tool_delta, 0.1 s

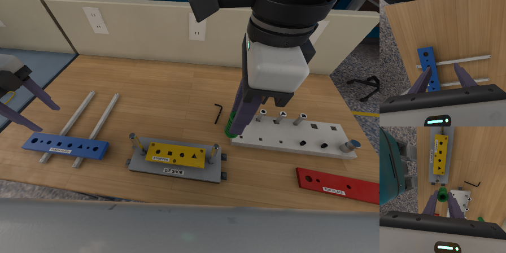R 97 243 177, 1 100 0, 19 0 98, 31. L -449 359 276, 0 100 0, 14 0 99, 73. Camera 447, 0 83 56, 100 0 0

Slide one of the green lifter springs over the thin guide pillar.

R524476503501501495470 L500500500500500500500
